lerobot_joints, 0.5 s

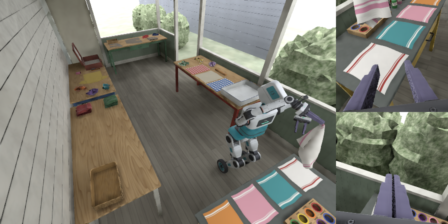R joints 149 22 -92 73 -85 65 -139, 543 -25 644, 88 35 -31, 37 -93 0, 2. L joints 112 98 -81 139 117 -54 -6, 376 201 277, 54 -65 -53, -77 -64 0, 50. Torso joints 278. Base. Camera 967 -1337 1506, -73 24 -64, 35 93 -5
{"right_j1.pos": 149.2, "right_j2.pos": 21.8, "right_j3.pos": -92.2, "right_j4.pos": 73.2, "right_j5.pos": -84.6, "right_j6.pos": 64.8, "right_j7.pos": -138.9, "right_grip.pos": 2, "left_j1.pos": 111.7, "left_j2.pos": 97.8, "left_j3.pos": -81.0, "left_j4.pos": 139.0, "left_j5.pos": 117.2, "left_j6.pos": -54.0, "left_j7.pos": -5.6, "left_grip.pos": 39, "t1.pos": 278.1, "forward.pos": 0.0, "left.pos": 0.0, "turn_left.pos": 0.0}

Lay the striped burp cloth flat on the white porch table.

{"right_j1.pos": 149.1, "right_j2.pos": 22.1, "right_j3.pos": -92.1, "right_j4.pos": 73.4, "right_j5.pos": -84.6, "right_j6.pos": 64.7, "right_j7.pos": -138.9, "right_grip.pos": 0, "left_j1.pos": 111.6, "left_j2.pos": 97.6, "left_j3.pos": -81.0, "left_j4.pos": 139.0, "left_j5.pos": 116.9, "left_j6.pos": -53.9, "left_j7.pos": -5.3, "left_grip.pos": 39, "t1.pos": 278.1, "forward.pos": 18.2, "left.pos": -1.8, "turn_left.pos": -10.6}
